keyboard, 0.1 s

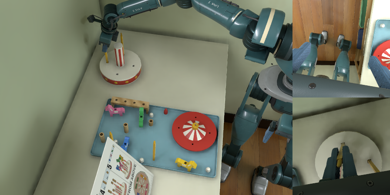R -195 955 952, -24 97 5, 18 0 98, 7. L 420 810 392, 0 100 0, -91 0 40, 110. Base. Camera 1870, -1 82 58, 100 1 0

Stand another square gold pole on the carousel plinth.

R> z13
